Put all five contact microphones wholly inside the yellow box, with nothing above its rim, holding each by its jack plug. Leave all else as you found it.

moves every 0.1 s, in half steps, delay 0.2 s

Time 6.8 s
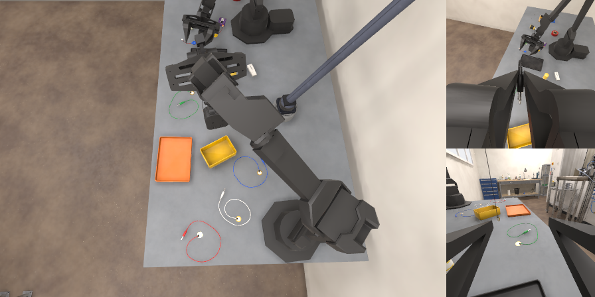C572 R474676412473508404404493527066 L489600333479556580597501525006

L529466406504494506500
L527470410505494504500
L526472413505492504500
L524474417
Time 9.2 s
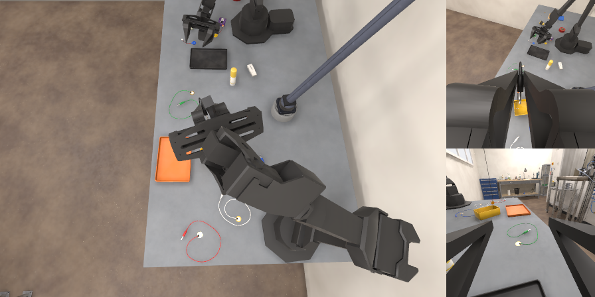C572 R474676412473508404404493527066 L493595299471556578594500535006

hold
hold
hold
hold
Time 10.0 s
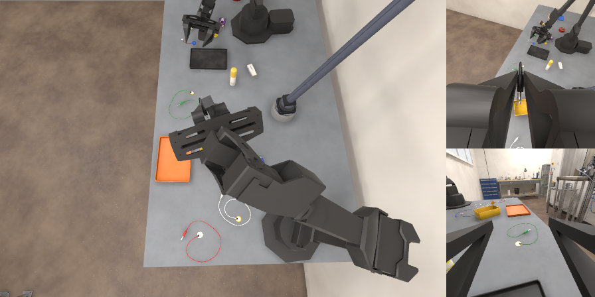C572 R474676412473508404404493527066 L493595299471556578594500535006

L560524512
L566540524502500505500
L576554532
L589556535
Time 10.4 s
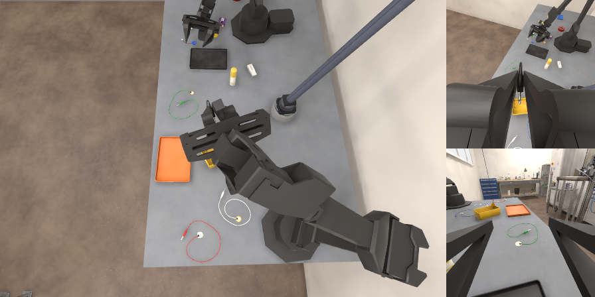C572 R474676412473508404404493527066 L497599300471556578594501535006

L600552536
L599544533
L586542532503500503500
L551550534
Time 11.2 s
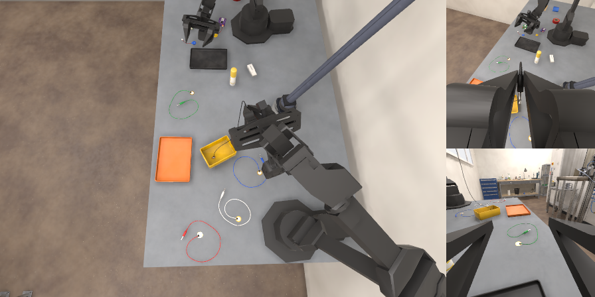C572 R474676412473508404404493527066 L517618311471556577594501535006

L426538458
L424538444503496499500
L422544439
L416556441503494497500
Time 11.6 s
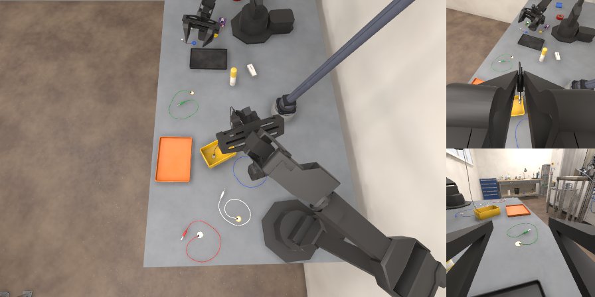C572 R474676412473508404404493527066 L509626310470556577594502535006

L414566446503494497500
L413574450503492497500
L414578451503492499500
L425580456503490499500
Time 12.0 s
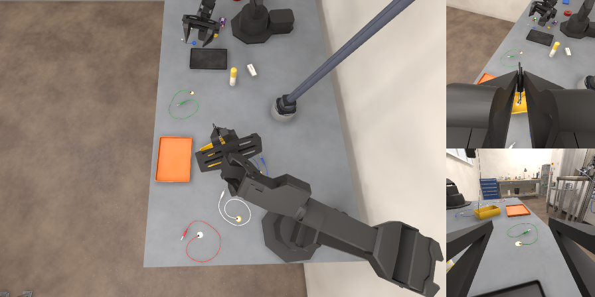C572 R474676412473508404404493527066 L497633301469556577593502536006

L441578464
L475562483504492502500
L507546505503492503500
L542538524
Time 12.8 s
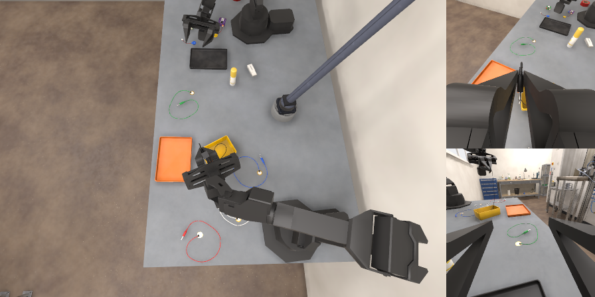C572 R474676412473508404404493527066 L488655296464556574591501542006

L600542536501496503500
L586538532497496501500
L571536532494496500500
L550536530490498498500
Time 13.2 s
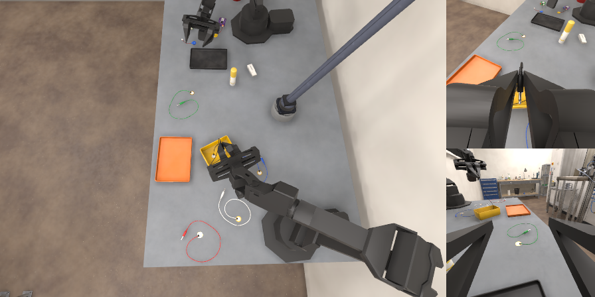C572 R474676412473508404404493527066 L503663303463557574589501545006

L532540527486500496500
L515546515485500494500
L506556502482498492500
L499562482480498491500
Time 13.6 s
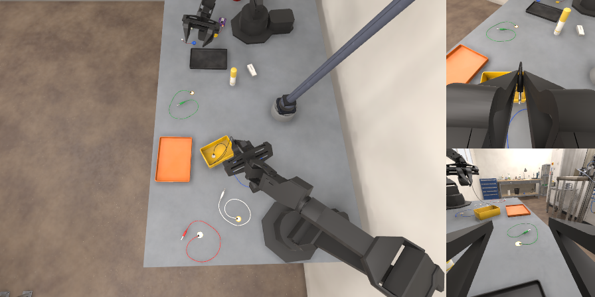C572 R474676412473508404404493527066 L512670307463561570588501547006

L494564469479498489500
L484566461479498489500
L474566465479496489500
L454556485482496492500
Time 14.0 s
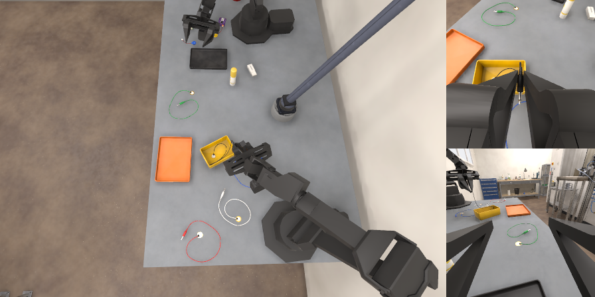C572 R474676412473508404404493527066 L513679306465569563588501547006

L438544508485496494500
L424532526489498495500
L420528536490498493500
L427536539484500491500
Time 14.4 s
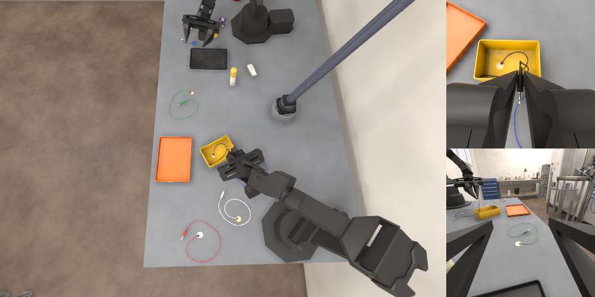C572 R474676412473508404404493527066 L508689303469578555587501549006

L439544537481500490500
L455560529479500489500
L473570519480502491500
L486564512485502494500
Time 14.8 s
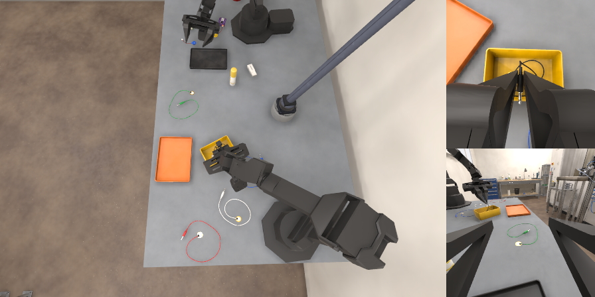C572 R474676412473508404404493527066 L498695307472583548587500550006

L492546510
L492524510496500500500
L492508510499500502500
hold
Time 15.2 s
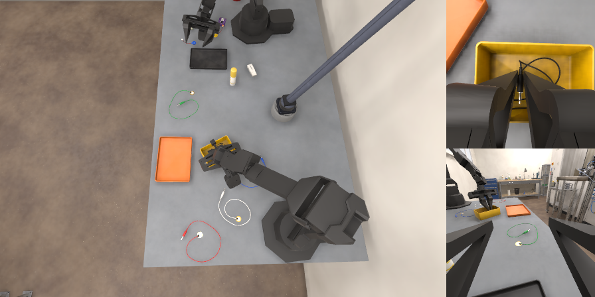C572 R474676412473508404404493527066 L495706309477589540587500549006

hold
L494486504
hold
hold
hold
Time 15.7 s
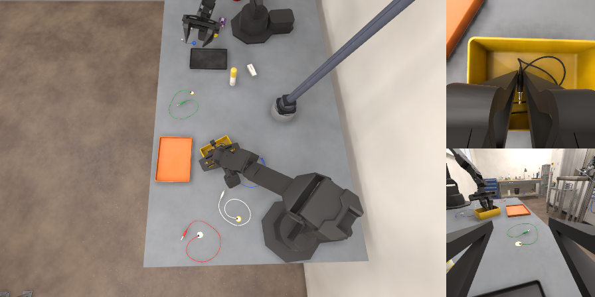C572 R474676412473508404404493527066 L495708309478590538587501549006

L496486505503500503510
L494486504503500503508
hold
hold
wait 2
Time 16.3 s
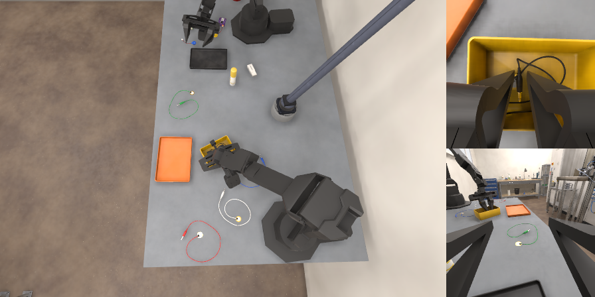C572 R474676412473508404404493527066 L495708309478590538587501549014

L502458501508500508500
L512432497513502514500
L538404488518512519500
L563390479522524520512
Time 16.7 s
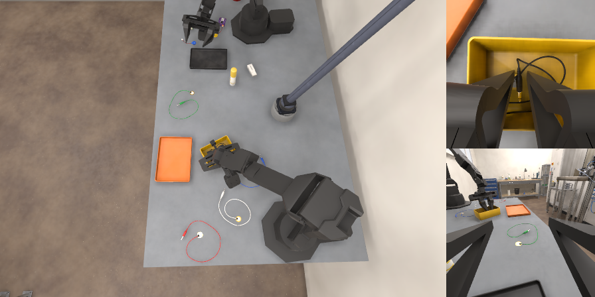C572 R474676412473508404404493527066 L495708309478590538587501549014

L588396476521534517500
L607410473522540516520
L616430473520542515500
L623448471520544515504
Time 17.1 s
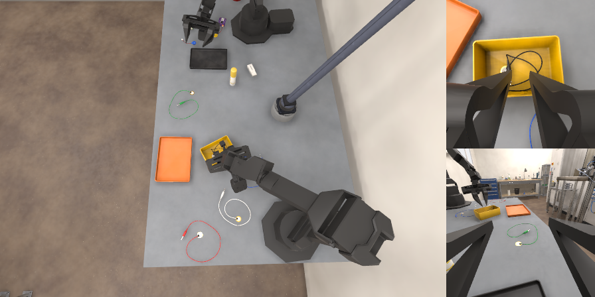C572 R474676412473508404404493527066 L503696306476585547592504539025

L626466475519544512500
L624482479518544510500
L620502483514544502500
L609518489510542496500
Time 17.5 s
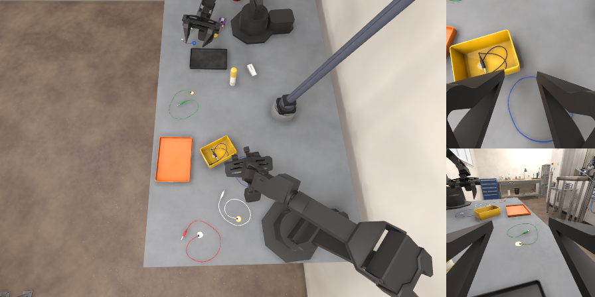C572 R474676412473508404404493527066 L521688301483579559598508517038

L582532500503536488500
L553536509498528484500
L528530512
hold
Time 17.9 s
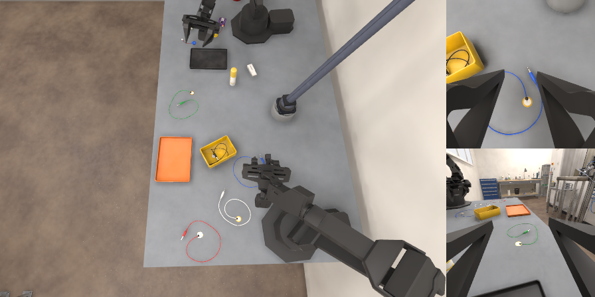C572 R474676412473508404404493527066 L538691299498576565600507494038

hold
hold
L503530508496500498496
L508560512494500498491
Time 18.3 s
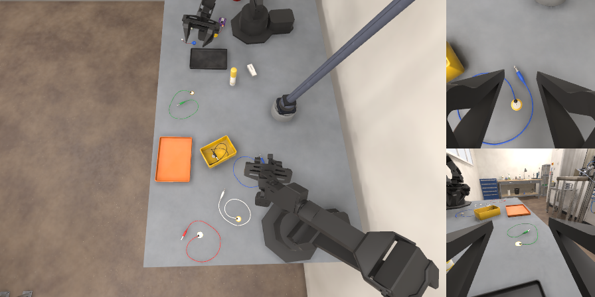C572 R474676412473508404404493527066 L542695300507577564599502487038

L507584514494498498500
L508588512494496498500
L504570506494494498500
L504550502
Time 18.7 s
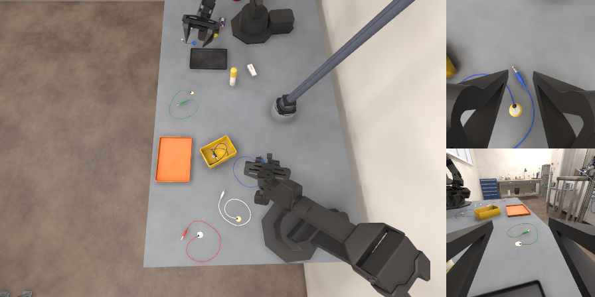C572 R474676412473508404404493527066 L542701302507578563599501486029

L503530499
L503518499
L501512498
L501510498498500499500
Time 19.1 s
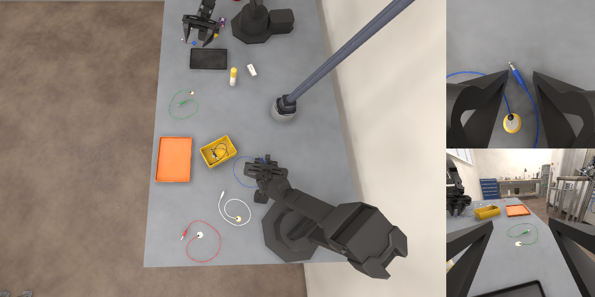C572 R474676412473508404404493527066 L542710303507579561599501488029

L501510498498500499471
hold
hold
L497496503502500501503
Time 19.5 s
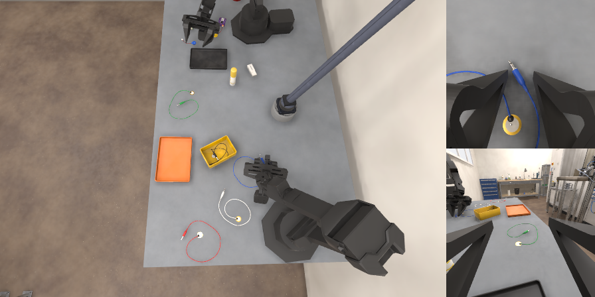C572 R474676412473508404404493527066 L542710303506579562599501488030

L497494503
hold
L490496504
hold
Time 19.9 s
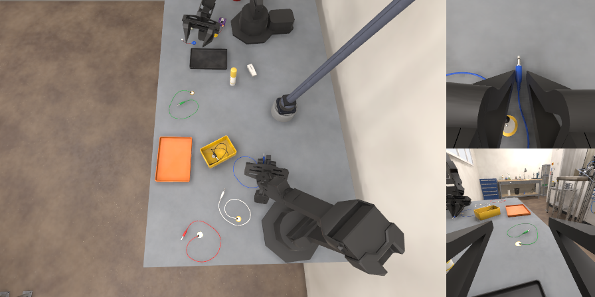C572 R474676412473508404404493527066 L544710303509578562599500485018

L484496506503492503486
L488494508503496503500
L486492512503496503492
L484490513503494503500
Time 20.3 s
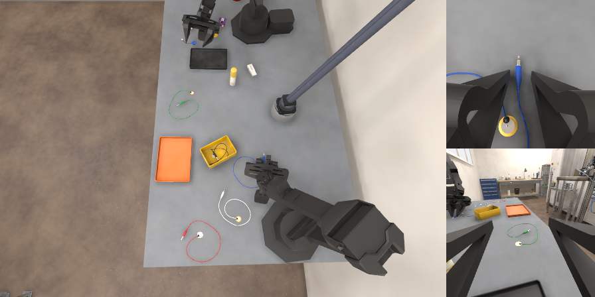C572 R474676412473508404404493527066 L543710303508578562599501487022

L480490516503494503512
L482490516
L483490515501494503508
L484492513502494501500
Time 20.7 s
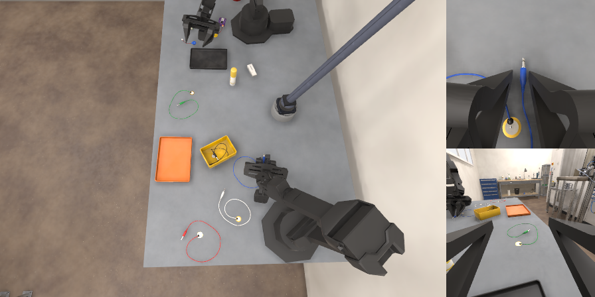C572 R474676412473508404404493527066 L542710304506578562599502489022

L485494511501494503500
L487494510
hold
hold
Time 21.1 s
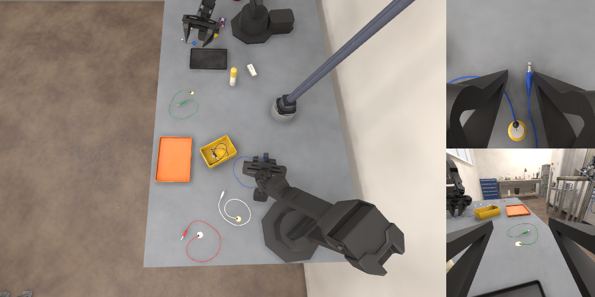C572 R474676412473508404404493527066 L541709305504578563600502492030

hold
L494494508502500501470
hold
hold
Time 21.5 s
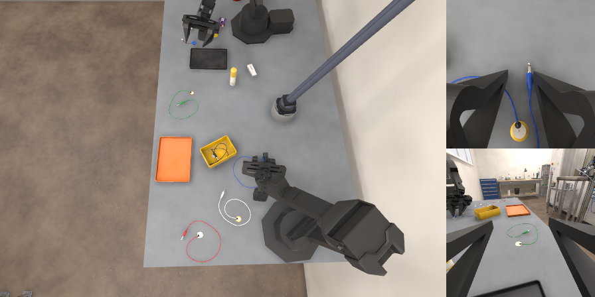C572 R474676412473508404404493527066 L540709305503578563600503493030

hold
hold
L495496507
hold
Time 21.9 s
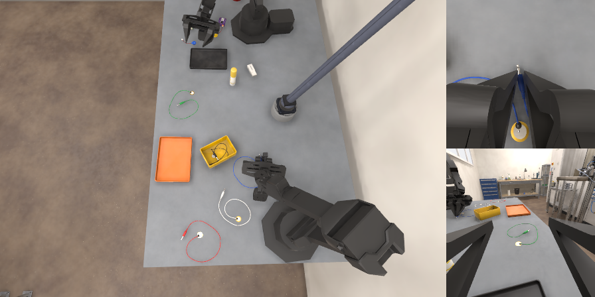C572 R474676412473508404404493527066 L540709305503578563600503492006

hold
L494466508506500502500
L491434511511502505500
L491398511516500504500
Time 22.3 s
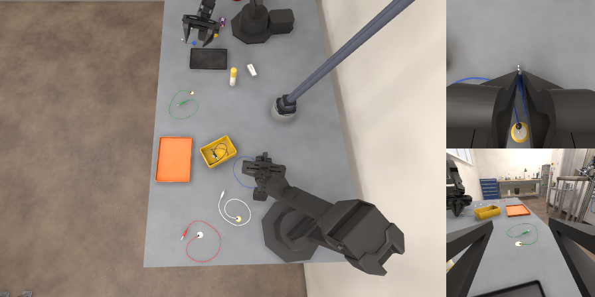C572 R474676412473508404404493527066 L540709305503578563600502493004

L487370514521498507500
L488392512
L491428507
hold
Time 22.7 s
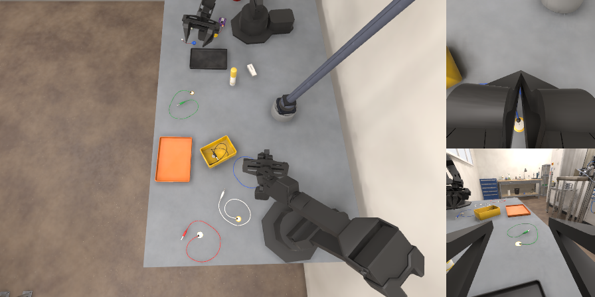C572 R474676412473508404404493527066 L539697306503574567600501495000

L493474506
hold
hold
L498494504502500501500
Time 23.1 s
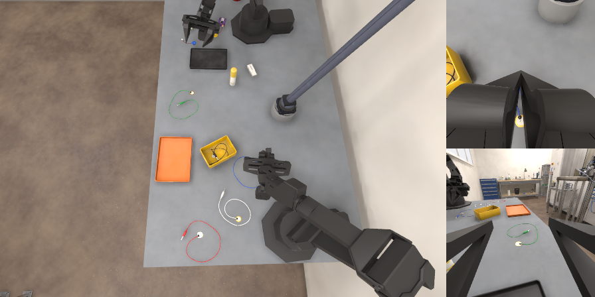C572 R474676412473508404404493527066 L539692306502573568600503494000

hold
hold
hold
hold
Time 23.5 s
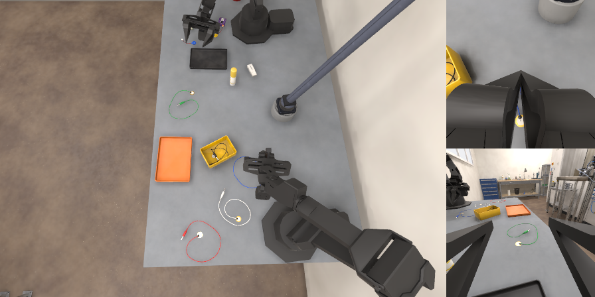C572 R474676412473508404404493527066 L539692306502573568600503494000

L497500497498504499513
L498504490494508500525
L498508484492510499500
L496508483490512498529
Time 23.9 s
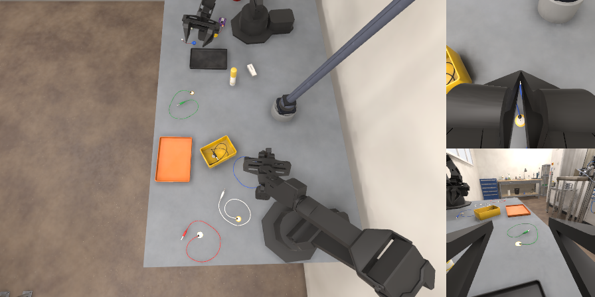C572 R474676412473508404404493527066 L539692306503574568600502493004

L494508482490512498500
L494508482489512500500
L495504487
hold
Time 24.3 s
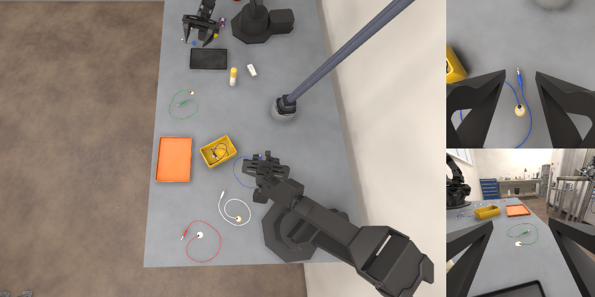C572 R474676412473508404404493527066 L540695302508577563599501486037

L496496500500502500500
hold
hold
L500522515500500500493
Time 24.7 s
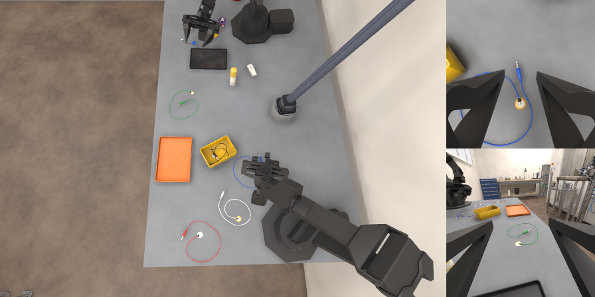C572 R474676412473508404404493527066 L540696300510579560599500484038

L504548526497500501486
L509568530
L511576524496498498500
L507564514496496498500
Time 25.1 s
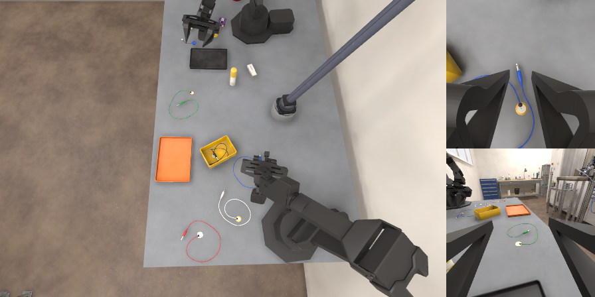C572 R474676412473508404404493527066 L540699303510579560599501483024

L504548506
L503530499
L502520496
hold
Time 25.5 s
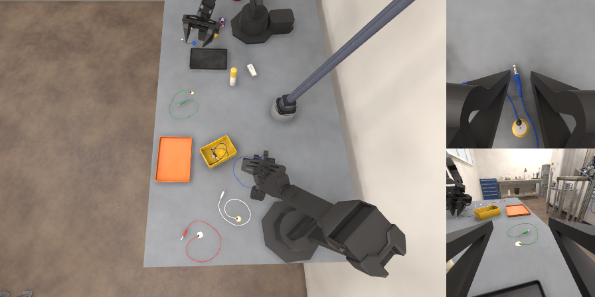C572 R474676412473508404404493527066 L541708305509580559599501484024

L501510498
hold
L498508499
hold
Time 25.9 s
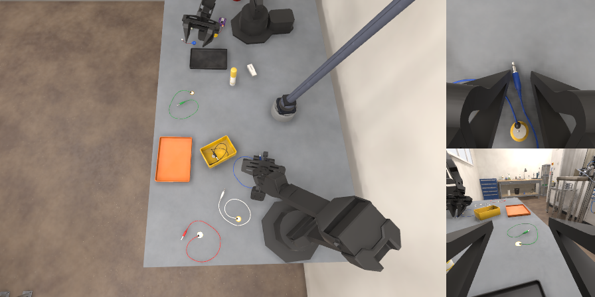C572 R474676412473508404404493527066 L541710305509580559599500484024

hold
L501506498498500499477
hold
hold
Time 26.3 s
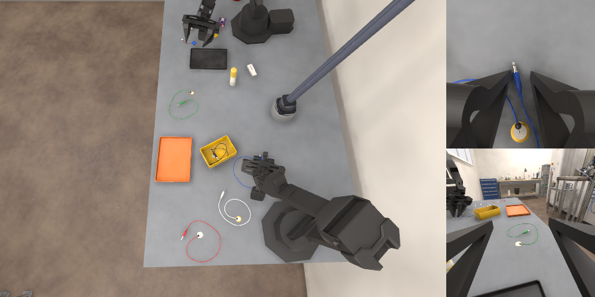C572 R474676412473508404404493527066 L541710305509580559599501484023

hold
hold
hold
hold
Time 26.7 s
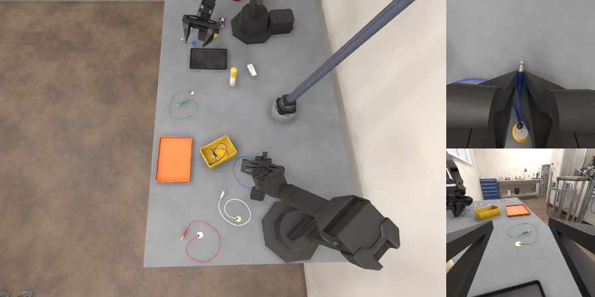C572 R474676412473508404404493527066 L540710305508580560599501485006

hold
L500472506502502501500
L493436512507502503500
L487392516516498504500
L479356519523496507500
L477340512530492506500
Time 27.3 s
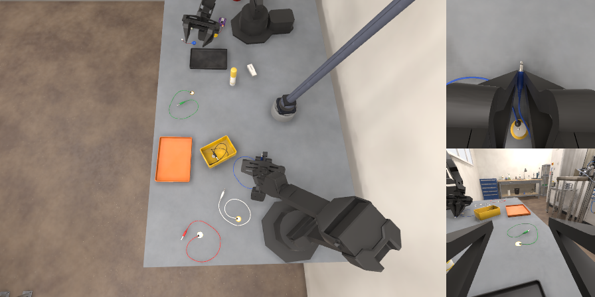C572 R474676412473508404404493527066 L541709305510581559599499486006

L480332507534492506500
L480328502540490504500
L480326500542490504500
L482330497538490503500
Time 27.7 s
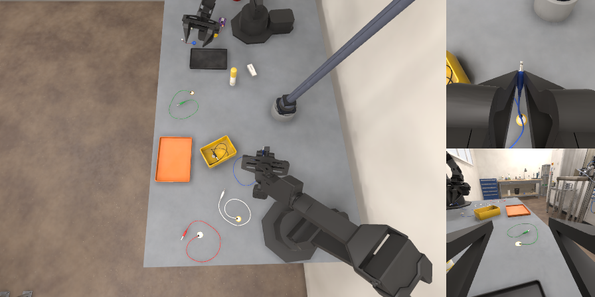C572 R474676412473508404404493527066 L539689306507573568599500489006

L483332495533490505500
L485336494526490505500
L488340493517490505500
L492340494510490507500
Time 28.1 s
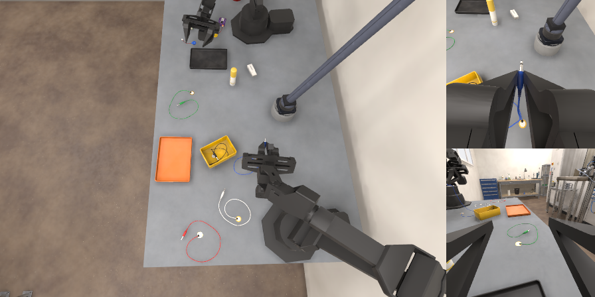C572 R474676412473508404404493527066 L536665306504559580600501495006

L495342496506490507500
L494346500502490505500
L493352501501492503500
L495354502499492502500
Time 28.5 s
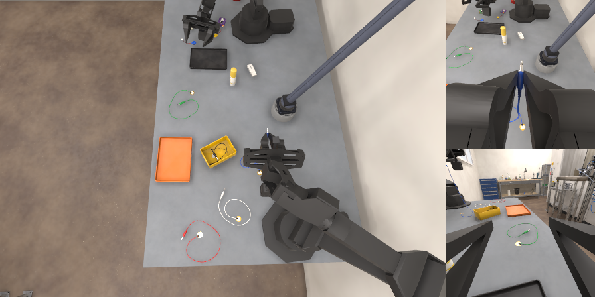C572 R474676412473508404404493527066 L534644305499555584600500501006

L495358502500492500500
L497362503500492500500
L497364503499490502500
L485372511501490503500
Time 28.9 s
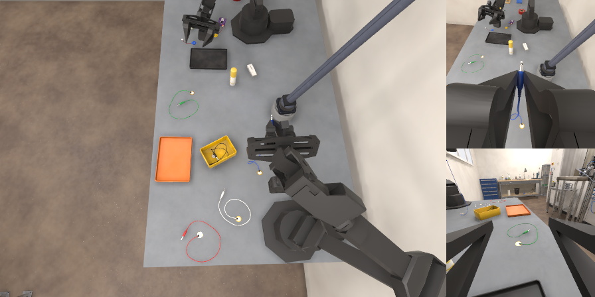C572 R474676412473508404404493527066 L533622305495555583600500507006

L472384521501490503500
L460398529501490503500
L454412533499490502500
L451428534501488503500
